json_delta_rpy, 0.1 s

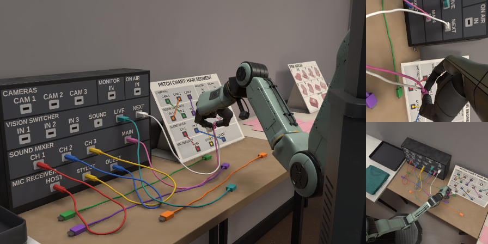R 618 333 918, 67 -4 -74, 9 100 3, 1, tips 20 39 129, 26 65 133, 8 54 76, -14 52 67. Base. Camera -597 243 1205, 96 15 -22, 16 -99 0

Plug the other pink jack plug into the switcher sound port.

{"arm": {"position": {"x": -18.4, "y": 12.5, "z": 7.2}, "rotation": {"roll": -0.3, "pitch": 0.0, "yaw": 3.3}, "grip": 0.00}}
